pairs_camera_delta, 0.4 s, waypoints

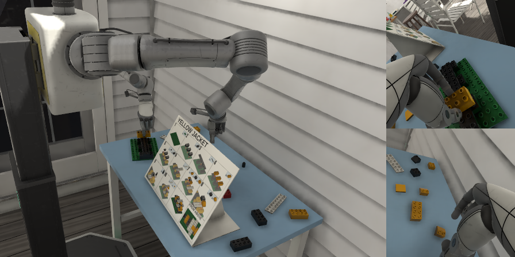R 84 44 1382, -5 89 46, 24 -43 87, 26, tips 15 21 122, 17 80 124, 7 47 80, -11 43 71. L -240 18 1602, -5 89 46, -22 -45 86, 14, tips 15 -29 134, 16 -70 135, 7 -48 68, -11 -47 60. Base. Camera 1572, 6 -89 -46

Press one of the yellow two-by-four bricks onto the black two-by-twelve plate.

R: position x=+1 y=+0 z=+0 rotation rx=+0.1 ry=+0.0 rz=+0.0 grip=-1 thumb thumb_x=+0 thumb_y=+1 thumb_z=+0 index index_x=+0 index_y=-1 index_z=+0 middle middle_x=+0 middle_y=+0 middle_z=+0 ring ring_x=+0 ring_y=+0 ring_z=+0 | L: position x=-1 y=+1 z=+1 rotation rx=+0.0 ry=-0.1 rz=+0.1 grip=-14 thumb thumb_x=+2 thumb_y=-36 thumb_z=-14 index index_x=+7 index_y=+33 index_z=-15 middle middle_x=+0 middle_y=+0 middle_z=+0 ring ring_x=+0 ring_y=+1 ring_z=+0 | base forward=+1 left=-1 turn_left=+0.0
